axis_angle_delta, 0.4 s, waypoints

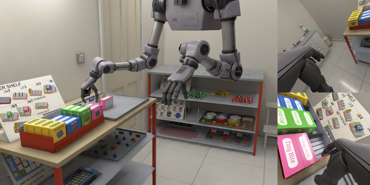R 462 -386 131, -19 5 -98, 89 -41 -19, 37, tips 15 11 124, 24 82 126, 5 43 74, -11 40 66, -27 38 59. L 380 280 268, 0 0 -100, -100 0 0, 96, tips 15 12 123, 26 -105 124, 5 -106 125, -16 -106 122, -40 -102 103. Base. Camera 1080 1046 558, -54 -80 -25, -83 56 -1

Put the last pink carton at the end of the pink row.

right position: -4.7 -3.8 -0.2; rotation: 0.01 -0.09 1.00 36.4; thumb: 0.0 0.0 0.0; index: 0.0 0.0 0.0; middle: 0.0 0.0 0.0; ring: 0.0 0.0 0.0; little: 0.0 0.0 0.0
left position: 0.0 0.0 0.0; rotation: 0.90 -0.41 0.18 0.1
base: 0.0 0.0 0.0
